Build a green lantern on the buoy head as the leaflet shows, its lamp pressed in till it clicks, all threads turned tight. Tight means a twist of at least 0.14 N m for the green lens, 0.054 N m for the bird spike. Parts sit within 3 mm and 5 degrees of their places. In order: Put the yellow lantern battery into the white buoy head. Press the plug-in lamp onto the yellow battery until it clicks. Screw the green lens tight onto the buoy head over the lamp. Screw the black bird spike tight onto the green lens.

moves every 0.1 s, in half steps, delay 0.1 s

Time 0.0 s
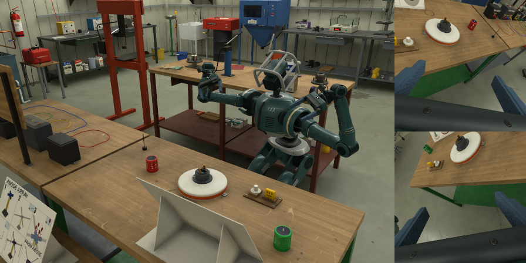C525 R513652701505555416411540521110e505682792 L611649611412546491480480596110e680695613

hold
R500498500 L500498500
R500490500e500490500 L500490500e500490500
R500480500e500480500 L500480500e500480500
R500470500e500470502 L500472500e500472500
R500464500e500464500 L500464500e500464500
R500456500e500458498 L500454500e500454500
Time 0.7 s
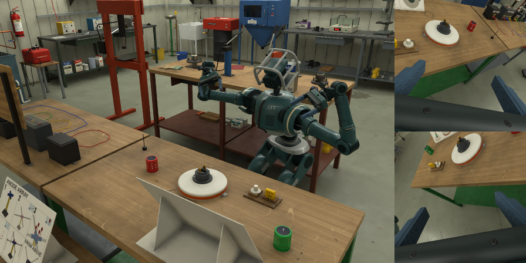C525 R513649701505555416411540521110e505678792 L611645611412546491480480596110e680691613

R500450500e500454496 L500450500e500450500
R500452500e500454498 L500452500e500452500
R500454500e500456500 L500456500e500456500
R500458500e500458500 L500458500e500458500
R500458500e500458500 L500458500e500458500
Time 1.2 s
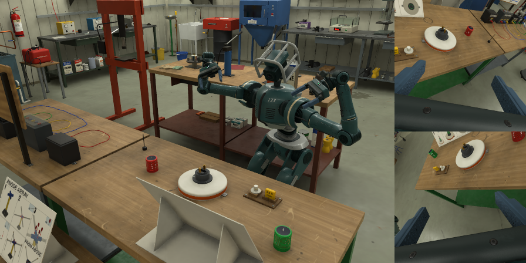C525 R513635701505555416411540521110e505666791 L611632611412546491479480596110e680678613

R500458500e500458500 L500458500e500458500
R500458500e500458500 L500458500e500458500
R500462500e500460502 L500460500e500460500
R500460500e500460502 L500460500e500460500
R500458500e500458500 L500458500e500458500
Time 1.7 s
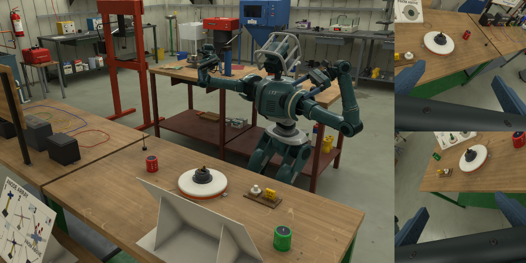C525 R513624701505555416411540521110e505654791 L611621611412546491479480596110e680667613

R500456500e500456498 L500456500e500456500
R500456500e500458500 L500458500e500458500
R500462500e500460502 L500462500e500462500
R500460500e500460500 L500460500e500460500
R500460500e500460500 L500460500e500460500
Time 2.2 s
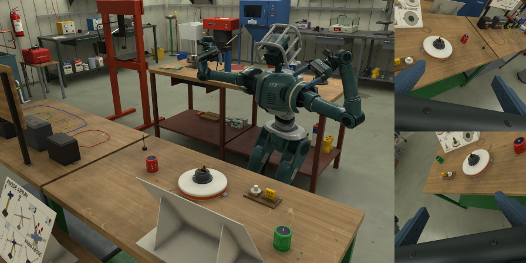C525 R513612701505555416411540521110e505642791 L611608611412546491479480596110e680655613

R500458500e500458500 L500458500e500458500
R500460500e500460500 L500460500e500460500
R500462500e500462500 L500462500e500462500
R500462500e500462500 L500462500e500462500
R500462500e500462500 L500462500e500462500
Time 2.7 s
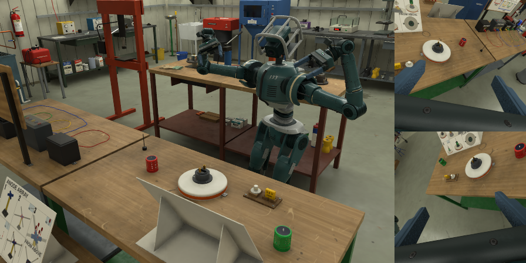C525 R513601701505555416411540521110e505631791 L611597611412546491479480596110e680644613

R500468500e500466502 L500468500e500468500
R500476500e500472506 L500476500e500476500
R500486500e500482504 L500486500e500486500
hold
hold
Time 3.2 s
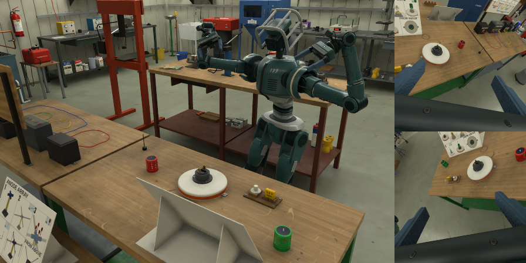C525 R514593701505555416411540521110e505623792 L611590612412546491480480596110e680636613

hold
hold
hold
hold
B502503496
B505508491
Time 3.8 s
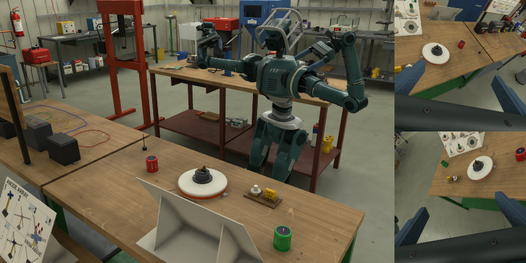C525 R513593701505555416411540521110e505623792 L611590611412546491479480596110e680636613

B509514485
B512519480
B515522475
B517526472
R498500500 B519529468
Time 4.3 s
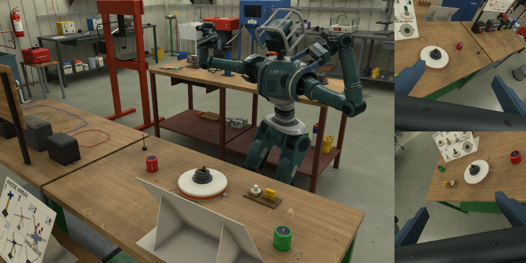C525 R511593698500555416412540527110e509623790 L603590603411546496485480597110e672636600

B521532465
B522533462
B523534461
B524535460
B524535461
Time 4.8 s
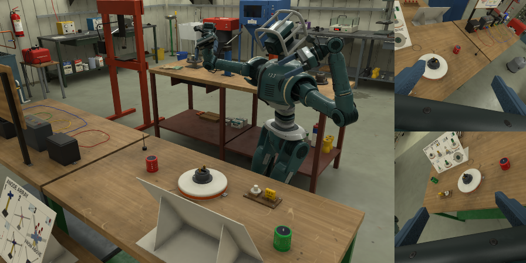C525 R505593692487554417418540539110e516623783 L581589584412546510500480598110e651636573

B524535461
B522533463
B520530466
B518528469
B516524473
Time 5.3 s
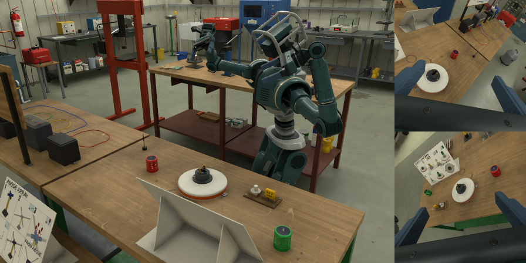C525 R499593687476555420423540550110e522623776 L561590570414546521513480597110e626636548

B514520477
B511516481
B507512487
B504507493
hold
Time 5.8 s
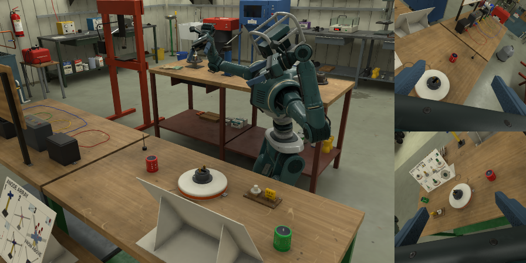C525 R494593685470555422428540556110e525623771 L546590563416546528521480596110e610636536

hold
L504522496500494494460
L509550487501486488460
L513572479501480484460
L517584477503476480465
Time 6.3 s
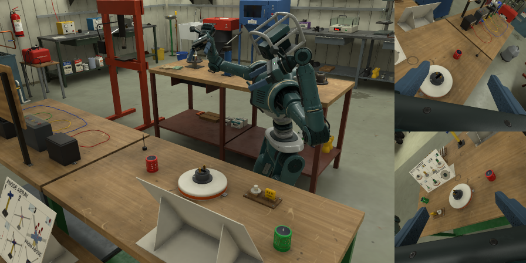C525 R494593685470555422428540556110e525623771 L548597561417551523513478597092e609640536

L519588477503474478500
L519590477501474478500e519550515
L519590477501474476500e539544518
L519588477503472476500e547536519
L519584477503472476500e551532521
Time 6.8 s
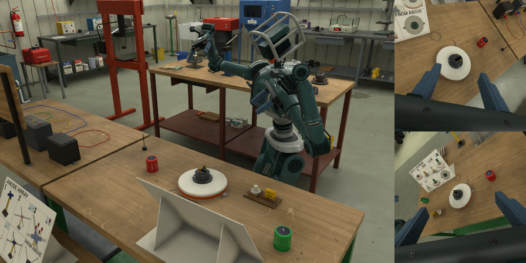C525 R494593685470555422428540556110e525623771 L552621555426567504484477596062e614654539

L519580479503472476500e555522523
L519578481501472476500e557514523
L519574481501474478500e560506524
L519572481503474478500e562496524
L519568483503474478500e559484522
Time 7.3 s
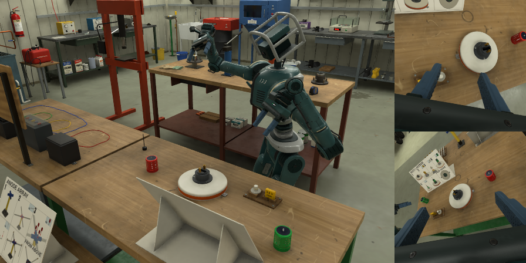C525 R494593685470555422428540556110e525623771 L557642550442581490458481589062e629660546

L519568483503472476500e543486515
L517564485501472476500e525490509
L515562485501474478500
L517560485503474478500
L519562487503474480500
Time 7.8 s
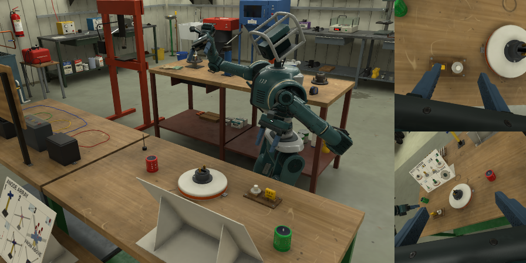C525 R494593685470555422428540556110e525623771 L563662545468592479431493572062e639657550

L517564487501478482500
L515574485
L515584481
L515584483500500500500e537534544
L513574485e521544541
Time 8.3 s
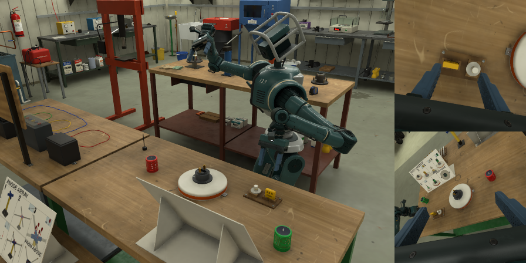C525 R494593685470555422428540556110e525623771 L568683540481595476422500563062e646658555

L509560487e514538535
L507548492e510532531
L506538496e501526524
L504526498e499522518
L502514498e499514510
